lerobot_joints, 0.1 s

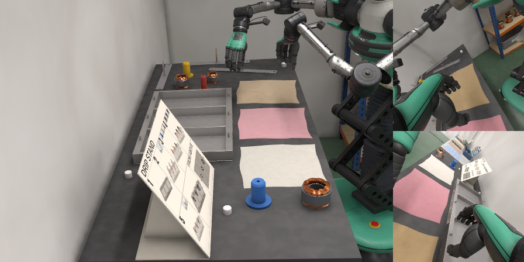R joints 90 67 -78 101 98 -59 -20, 541 -235 167, 5 -1 -100, 64 77 2, 64, tips 15 8 125, 21 86 126, 4 87 125, -12 87 122, -27 89 109. L joints 70 11 -55 101 85 -88 -28, 372 -114 185, 0 0 -100, 30 95 0, 63, tips 14 -8 125, 21 -86 126, 4 -87 125, -12 -87 121, -28 -89 109. Torso joints 242. Base. Camera 1339 1437 845, -29 -84 -46, -93 37 -7
{"right_j1.pos": 89.9, "right_j2.pos": 67.0, "right_j3.pos": -77.8, "right_j4.pos": 101.0, "right_j5.pos": 97.8, "right_j6.pos": -58.6, "right_j7.pos": -19.6, "right_grip.pos": 67, "right_thumb_x.pos": 15.0, "right_thumb_y.pos": 7.5, "right_thumb_z.pos": 124.7, "right_index_x.pos": 20.9, "right_index_y.pos": 86.1, "right_index_z.pos": 125.8, "right_middle_x.pos": 4.2, "right_middle_y.pos": 86.7, "right_middle_z.pos": 125.3, "right_ring_x.pos": -12.1, "right_ring_y.pos": 86.9, "right_ring_z.pos": 121.5, "right_little_x.pos": -27.3, "right_little_y.pos": 88.6, "right_little_z.pos": 109.1, "left_j1.pos": 70.4, "left_j2.pos": 10.9, "left_j3.pos": -55.3, "left_j4.pos": 100.6, "left_j5.pos": 84.5, "left_j6.pos": -88.4, "left_j7.pos": -28.2, "left_grip.pos": 66, "left_thumb_x.pos": 14.5, "left_thumb_y.pos": -8.1, "left_thumb_z.pos": 124.6, "left_index_x.pos": 20.8, "left_index_y.pos": -85.6, "left_index_z.pos": 125.8, "left_middle_x.pos": 4.2, "left_middle_y.pos": -86.5, "left_middle_z.pos": 125.2, "left_ring_x.pos": -12.2, "left_ring_y.pos": -87.1, "left_ring_z.pos": 121.4, "left_little_x.pos": -27.7, "left_little_y.pos": -89.1, "left_little_z.pos": 108.9, "t1.pos": 241.8, "forward.pos": 0.0, "left.pos": 0.0, "turn_left.pos": 0.0}

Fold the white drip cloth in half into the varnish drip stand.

{"right_j1.pos": 93.3, "right_j2.pos": 61.2, "right_j3.pos": -79.9, "right_j4.pos": 97.2, "right_j5.pos": 105.3, "right_j6.pos": -62.9, "right_j7.pos": -29.3, "right_grip.pos": 67, "right_thumb_x.pos": 15.1, "right_thumb_y.pos": 7.2, "right_thumb_z.pos": 124.7, "right_index_x.pos": 20.9, "right_index_y.pos": 86.0, "right_index_z.pos": 125.8, "right_middle_x.pos": 4.2, "right_middle_y.pos": 87.1, "right_middle_z.pos": 125.3, "right_ring_x.pos": -12.2, "right_ring_y.pos": 87.0, "right_ring_z.pos": 121.5, "right_little_x.pos": -27.3, "right_little_y.pos": 88.6, "right_little_z.pos": 109.0, "left_j1.pos": 70.5, "left_j2.pos": 10.9, "left_j3.pos": -55.3, "left_j4.pos": 100.6, "left_j5.pos": 84.6, "left_j6.pos": -88.4, "left_j7.pos": -28.1, "left_grip.pos": 66, "left_thumb_x.pos": 14.6, "left_thumb_y.pos": -7.7, "left_thumb_z.pos": 124.7, "left_index_x.pos": 20.8, "left_index_y.pos": -85.8, "left_index_z.pos": 125.8, "left_middle_x.pos": 4.2, "left_middle_y.pos": -86.2, "left_middle_z.pos": 125.9, "left_ring_x.pos": -12.2, "left_ring_y.pos": -86.9, "left_ring_z.pos": 121.4, "left_little_x.pos": -27.7, "left_little_y.pos": -88.8, "left_little_z.pos": 108.7, "t1.pos": 240.9, "forward.pos": 0.0, "left.pos": 0.0, "turn_left.pos": 0.0}
